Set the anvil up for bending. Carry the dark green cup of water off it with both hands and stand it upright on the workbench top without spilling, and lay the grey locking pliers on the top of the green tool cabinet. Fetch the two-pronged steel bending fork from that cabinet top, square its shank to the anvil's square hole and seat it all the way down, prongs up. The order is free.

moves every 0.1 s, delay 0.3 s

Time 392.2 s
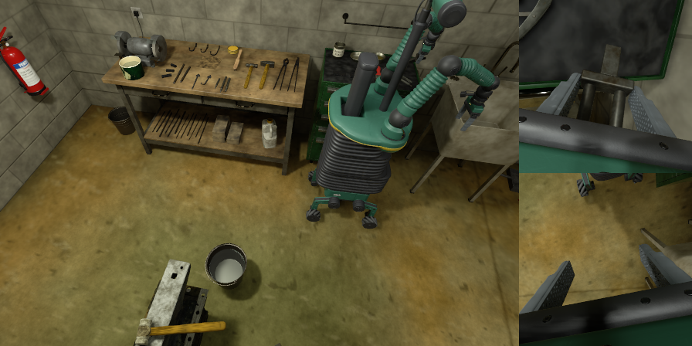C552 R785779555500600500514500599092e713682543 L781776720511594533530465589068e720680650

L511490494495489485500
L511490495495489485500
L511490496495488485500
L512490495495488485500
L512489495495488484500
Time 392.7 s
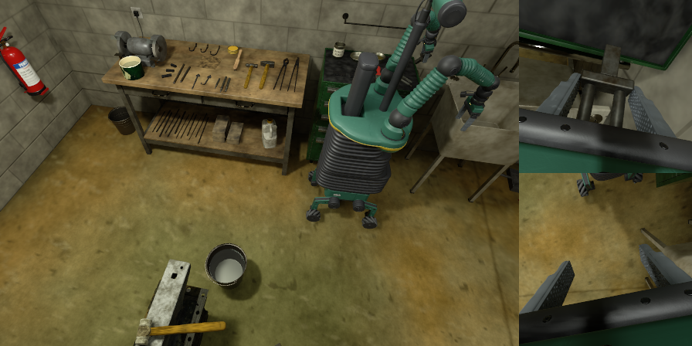C552 R785779555500600500514500599092e713682543 L788773718530591529501469595068e716679649

L511489495495489484500
L511489496496489485500
L511489496496488485500
L510489496495489485500
L510489496495490486500
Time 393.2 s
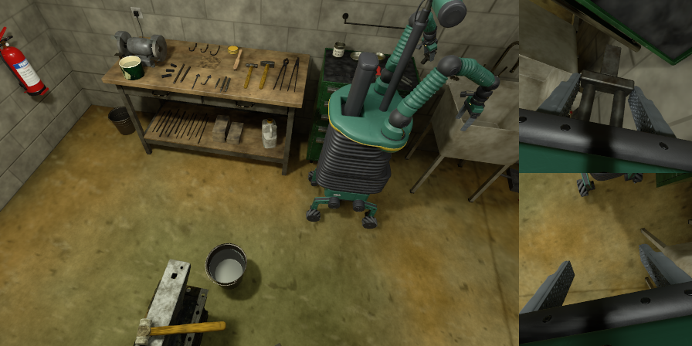C552 R785779555500600500514500599092e713682543 L795770716549582529473482595068e712678647

L507491497497492489500
L504493497498494492500
L501494498499496495500
hold
hold
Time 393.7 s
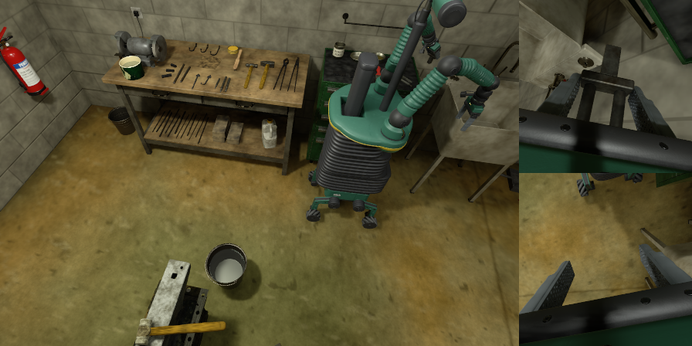C552 R785779555500600500514500599092e713682543 L801767715561572533454498589068e710678646

hold
hold
hold
L498495498
hold
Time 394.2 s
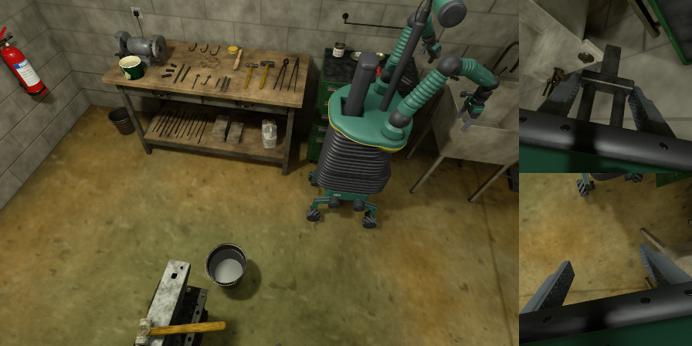C552 R785779555500600500514500599092e713682543 L802766715562571534452500588068e709678646

hold
hold
B499498502
B498494508
B496487517
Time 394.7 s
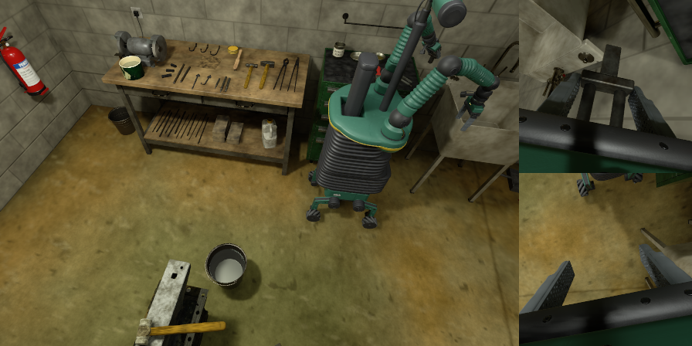C552 R785779555500600500514500599092e713682543 L802766715562571534452500588068e709678646

B495480526
B493472534
B491466542
B489460550
B488455557
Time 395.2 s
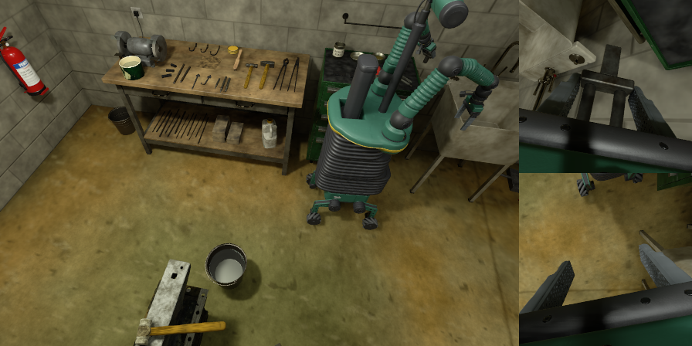C552 R785779556500600500508500600092e713682540 L791766717560571538447500585068e704678642

B488450564
B487446569
B486442573
B486439577
B486437580
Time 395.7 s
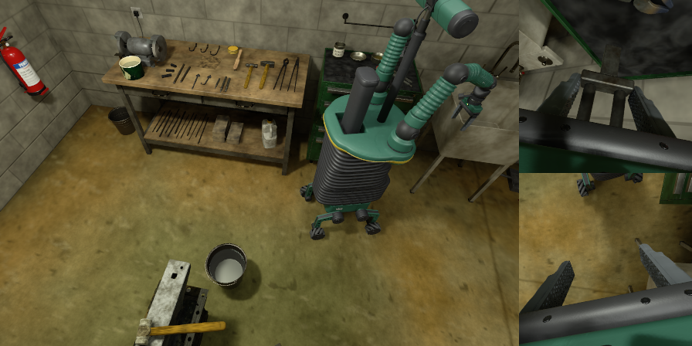C552 R781779555500600500487500599092e714682526 L754766714551571550430500572068e686678624

B485436581
B485435582
B486435582
B486437580
B486439577
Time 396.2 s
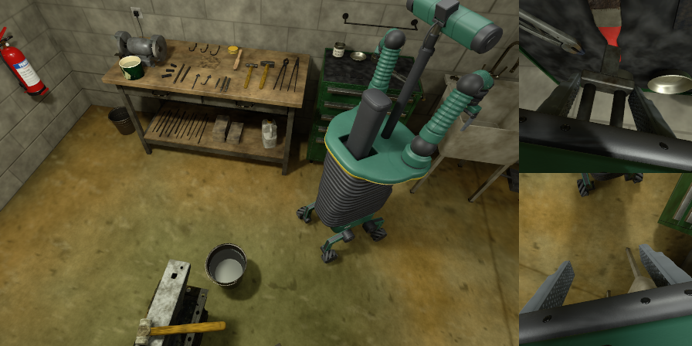C552 R777779553500600500458500591092e722682507 L704766697534571562412500548068e666678592

B486441574
B487444570
B488449565
B488454559
B489459553
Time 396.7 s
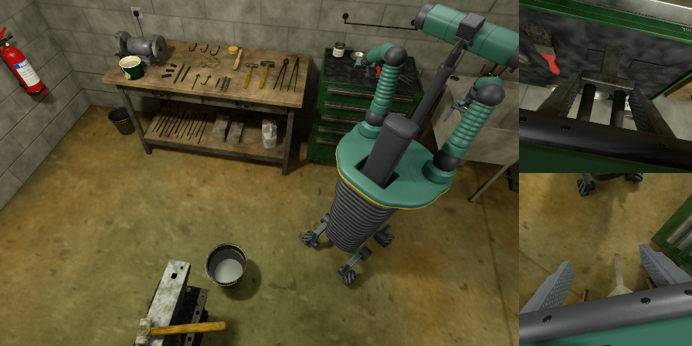C552 R774779551500600500434500575092e735682490 L662766667514571569402500520068e656678556

B491465545
B493471537
B494478529
B495484520
B497491511
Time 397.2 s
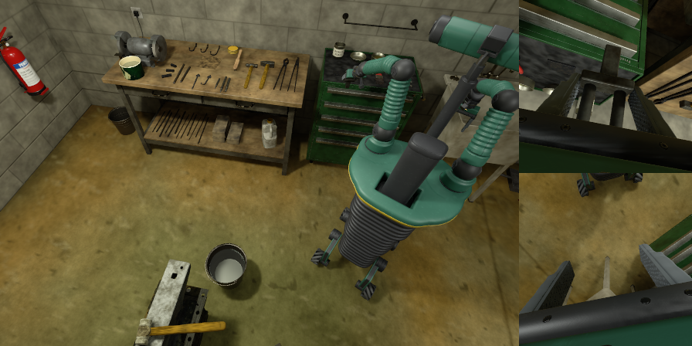C552 R772779549500600500420500560092e747682481 L639765640500570571400500500068e655678528

B498498505
B496505507
B492511515
B487516524
B481521532
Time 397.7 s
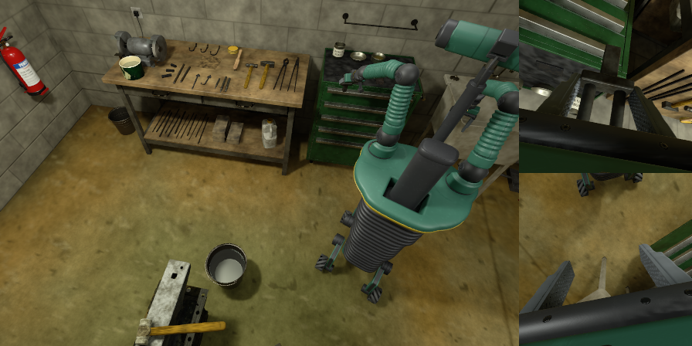C552 R772779548500600500417500555092e750682479 L634765632496571571400499494068e656678520

B476525541
B472530549
B468534555
B464538561
B460540567
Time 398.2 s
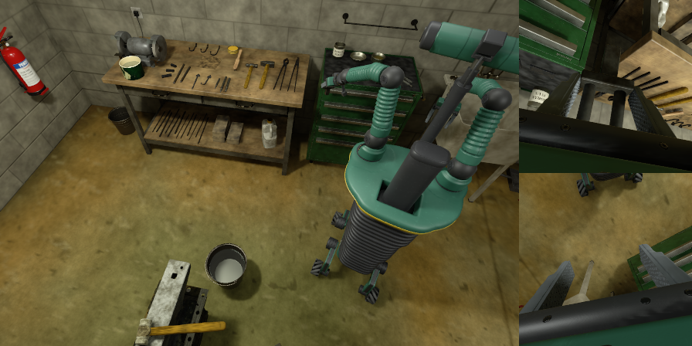C552 R747779555500600500411500545092e736682482 L600766622487571570402500482068e639678514

B457543572
B455545576
B454547579
B452548581
B451549582
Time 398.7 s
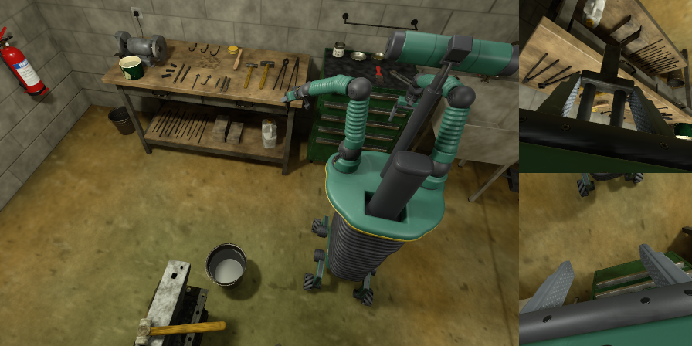C552 R694779558500600500402500522092e704682485 L535766587471571564409500459068e601678492

B451549582
B452549582
B453547580
B455546577
B457544573
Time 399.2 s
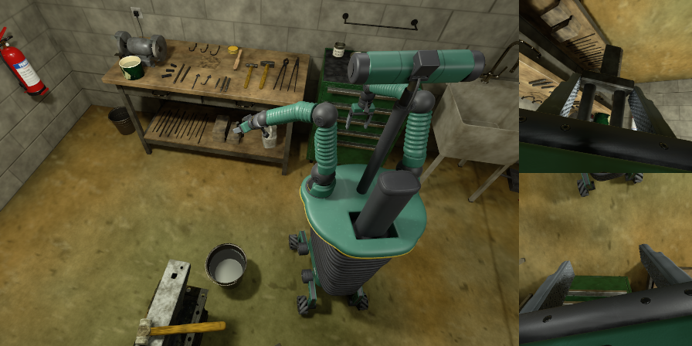C552 R629779544500600500400500491092e662682478 L469766523453571552426500433068e562678453

B460541568
B463538563
B467534557
B471530550
B476526542
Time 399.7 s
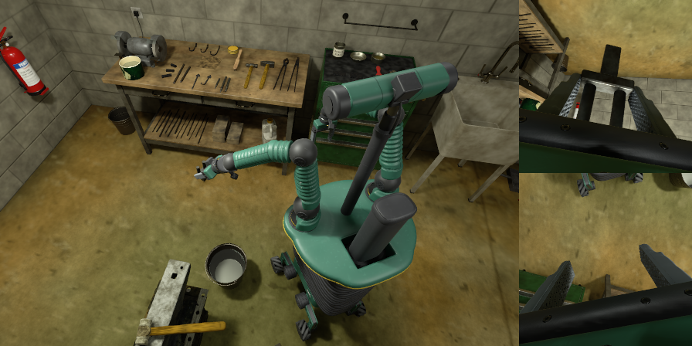C552 R578779515500600500407500464092e627682460 L430766450440571537447500415068e539678408

B480522534
B485517526
B490511518
B495505510
hold
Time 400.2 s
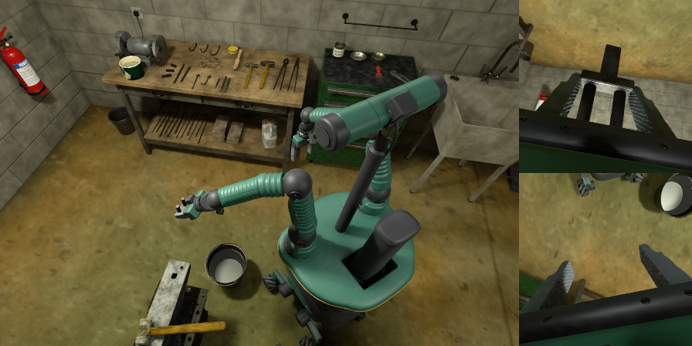C552 R553779491500600500414500449092e608682444 L417766403435571527462500408068e531678377

hold
hold
hold
hold
hold
